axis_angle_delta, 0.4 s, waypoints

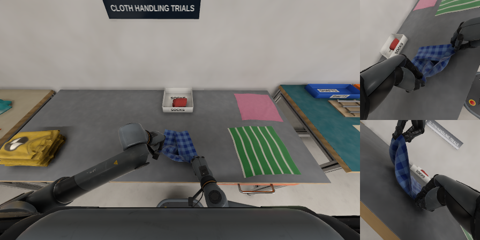R 332 -72 827, 45 10 -89, 86 21 46, 0, tips 15 42 124, 24 48 124, 6 50 125, -13 48 121. L 364 105 922, -17 11 -98, -85 48 20, 0, tips 16 -42 123, 24 -51 125, 6 -47 124, -13 -47 121. Base. Head 0 52. Camera 125 0 1461, 62 0 -79, 0 -100 0

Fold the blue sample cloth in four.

right position: 0.2 0.0 1.4; rotation: -0.50 0.87 -0.02 0.9; thumb: 0.7 3.6 -2.0; index: -0.2 -2.1 -1.2; middle: 0.0 -1.3 -0.7; ring: 0.0 0.0 0.0
left thumb: 0.6 -3.4 -1.9; index: -0.2 2.5 -1.2; middle: 0.0 1.0 -0.6; ring: -0.1 0.0 0.0
base: 0.0 0.0 0.0
head: 0.1 0.0
